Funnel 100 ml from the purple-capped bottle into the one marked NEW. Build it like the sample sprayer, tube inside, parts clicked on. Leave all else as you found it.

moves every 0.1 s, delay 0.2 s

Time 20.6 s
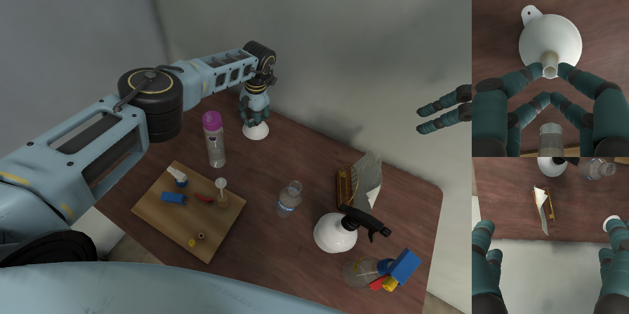C558 R585567298484598507410482539112t519434631i519566631m481566631r481434631e622529225 L512639370500600500570500429010t519513631i519487631m481494630r481506630e466565311 E514558

R488503518502501508500t500511504i500482505m500482505r500518505 L498473498500500499500
R477509529505501518500t500504500i500496500m500496500r500504500 L499457493497499493500
R467516534508501527500t500502499i500499499m500499499r500501499 L500445486494498484500i500514494m500512494r500488494
R461519534510501533500t500498497i500503497m500503497r500497497 L501440476490497474500t500491496i500516493m500513493r500487493
R459518531511502537500t500501499i500500498m500500498r500500498 L502437468487497466500t500490496m500514493r500486493
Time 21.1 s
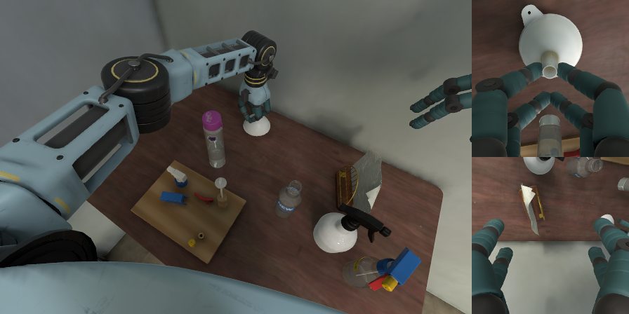C558 R581569304473596510412472539095t519443633i519555633m481555633r481445633e622529227 L513631369503600499571497429009t519512631i519487631m481494630r481506630e461562314 E514558

R461513526511502538500t500509502i500486502m500486502r500514502 L503439464485497461500
R463508523511502539500t500501500i500499500m500499500r500501500 L503444463483497459500
R468504520510502539500t500500499 L503448464482497458500
R471501518510502540500 L504451464481497458500
R476500516510501540500 L504453464481497457500
